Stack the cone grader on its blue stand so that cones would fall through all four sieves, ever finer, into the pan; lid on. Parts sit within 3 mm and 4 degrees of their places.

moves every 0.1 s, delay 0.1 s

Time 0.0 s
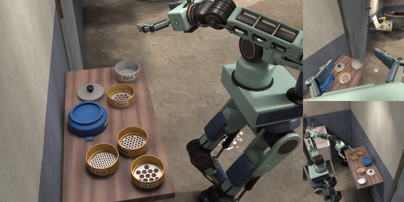C542 R502637508438541567569488571138e620625418

hold
R494504503499498499500
R485511508498496498500
R475519515497494498500e477463511
R467525519496491497500e467450519
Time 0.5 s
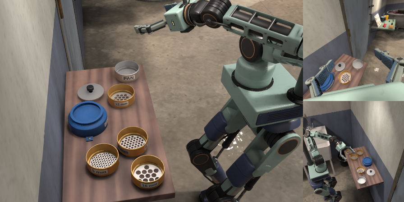C542 R497640510436543564566488574138e617619419

R466527521495490496500e464438532
R471526521495491496500e469434546
R475524519496492497500e473432562
R479525519496492497500
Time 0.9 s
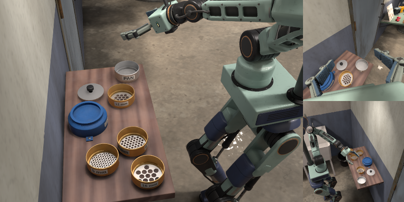C542 R484652519432551552555490583138e602595432

R481527519496491497500
R483529518496491497500
R487529517496492497500
R491528515497493498500e478483573
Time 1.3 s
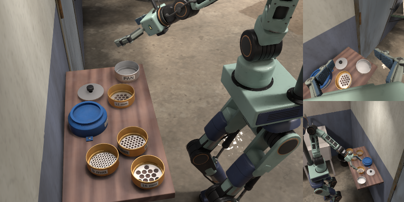C542 R475665528429558539543492590138e587568474

R493527514497494498500e482490576
R494527515496494498496e487497591
R497532518496493498500e489507598
R500538518496493497495e489517590
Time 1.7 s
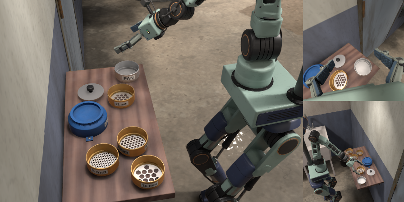C542 R473676534427562530535495594134e582566502

R503543517496493497500e493528589
R506543517496493497500e500538586
R507537514497494498500e505538570
R505527510498496498500e506531548
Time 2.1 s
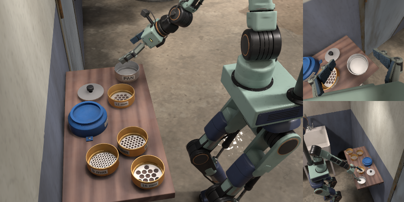C542 R474694541428566519524499597132e578578541

R503514504499498499500
R502505501499499500497
hold
hold
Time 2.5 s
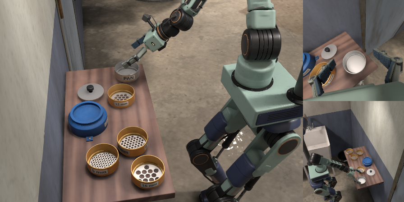C542 R475699543428567515521500598132e580587555

hold
hold
hold
hold
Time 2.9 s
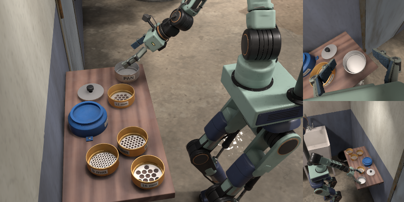C542 R475699543428567515521500598129e580587554

R501510497e496511513
R501520495e492525526
R498526496e488531529
R495526497e484530524
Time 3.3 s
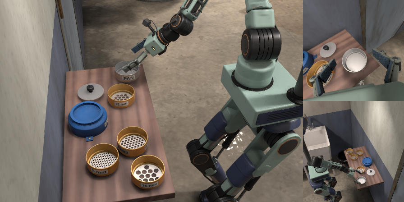C542 R475705542428567515521500598129e579592560

R494523499e485525518
R494518501e488520513
R495513502e491514509
R496510501500500499460e493510506
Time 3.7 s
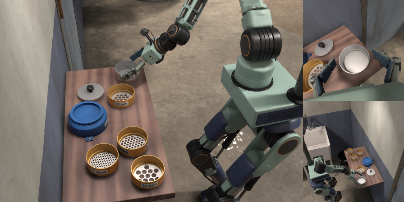C542 R473714541428567515521500598129e572603569

R498506500500500499460e496506503
R499502500500500500460e499503501
R499500501500500500460
R500500501500500500460
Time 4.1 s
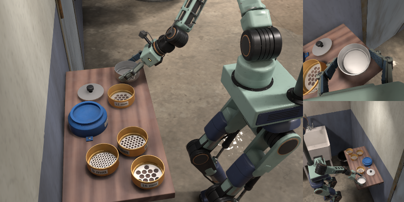C542 R472716542428568515521500598104e570606570

R500500500500500500490
R500500500500500500490
R500500500500500500490
hold
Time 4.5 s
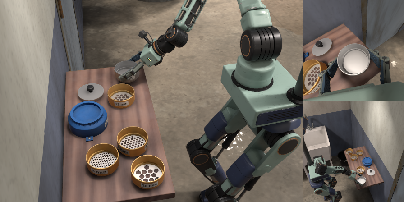C542 R472716542428568515521500598102e570606570

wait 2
R498489497
R495478492500499500500
R490469484500498500500
R485465476500497500500
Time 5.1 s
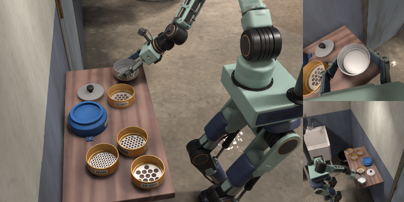C542 R471712540428568515520500598102e571601567

R481467467500497500500
R479473461500496501500
R478481457500496501500
R479487455500496500500e475494480
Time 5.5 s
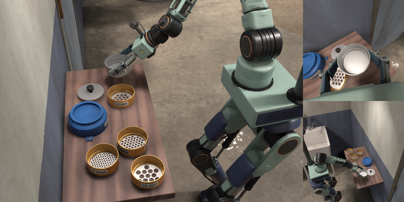C542 R463698526427568511516500599102e566588552

R480493452500496500500e471500483
R480497452500496501500
R481499452500496501500
R481499452499496500500
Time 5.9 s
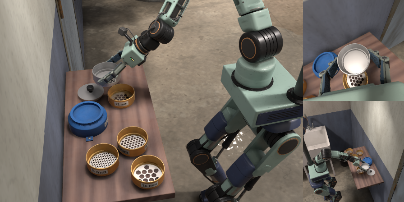C542 R455695506427568508510500599102e554587543

R481499453499496500500
R481499452500496500500e470510482
R481500454500496500500e470513483
R483502458e472514483
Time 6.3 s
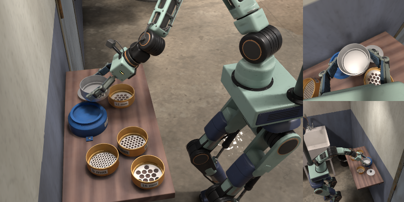C542 R446695485426568503505500600102e540590535

R487505470500498501500
R491506480
R496504491
R499501497
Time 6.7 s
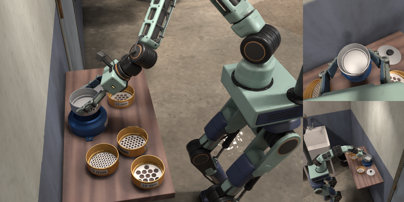C542 R441697470426567502502500600102e530596528

hold
hold
R502504500500500499500
R502509500
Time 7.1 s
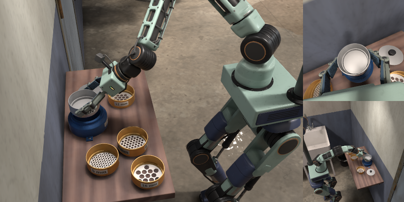C542 R440697470426567501502500600102e529596528

R501511501
R501510501
R501508500
R501507499
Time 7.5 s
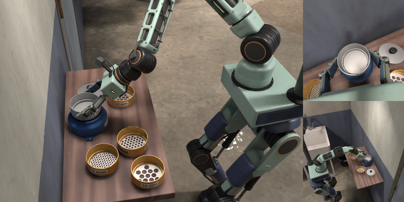C542 R441701470427568501502500600102e527599529

R500506500
R500505500
hold
R500501500
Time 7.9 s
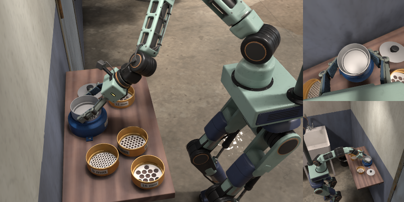C542 R441704470427568501502500600102e526601529

hold
hold
R500501500500500500527
hold
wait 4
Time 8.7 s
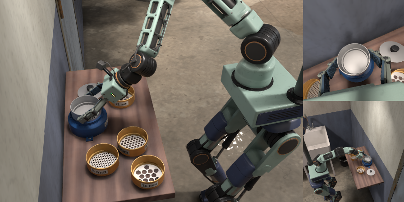C542 R441704470427568501502500600111e526601528

hold
hold
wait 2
R507493500
R516485498500499500500e514486503
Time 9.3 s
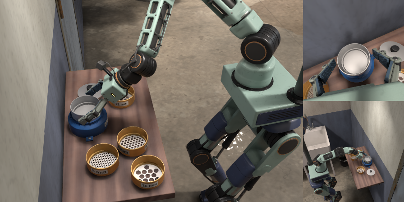C542 R441704470427568501502500600129e526601529

R527481494500497500500
R534483487500495500500
R535489477500493501500
R533497468500491501500e504494493
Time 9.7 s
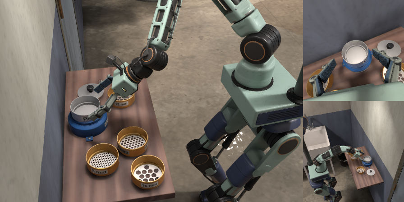C542 R452697467426568498497500600129e533593529

R527504460500491500500e491503490
R520509455500490500500e482509486
R512512453500489500500e477515484
R508515454499489500500
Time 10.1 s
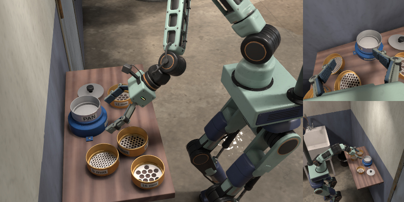C542 R464698451427567488483500599129e531593524

R504515457499488501500
R501514461500487501500
R499510470500490500500
R499507479499493500500e490512497
